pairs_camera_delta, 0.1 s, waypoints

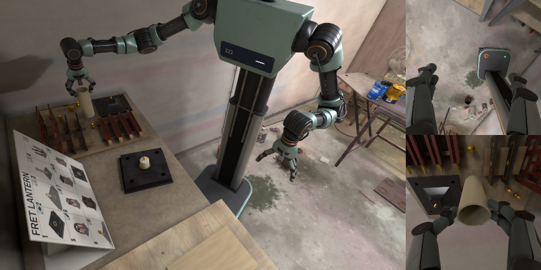R -587 -212 1115, -22 59 78, -85 27 -45, 51, tips 0 -35 145, 12 33 146, -12 34 147. L 294 132 926, -11 74 67, -83 -44 35, 126, tips 0 75 145, 12 -74 147, -12 -74 147. Base. Camera 1669, 11 -74 -67

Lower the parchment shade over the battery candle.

R: position x=+13 y=-8 z=-29 rotation rx=+0.9 ry=-6.2 rz=-5.7 grip=-15 thumb thumb_x=+0 thumb_y=+7 thumb_z=-1 index index_x=+0 index_y=-4 index_z=+0 middle middle_x=+0 middle_y=-6 middle_z=-1 | L: position x=+1 y=+0 z=+0 rotation rx=+0.0 ry=-0.4 rz=+0.1
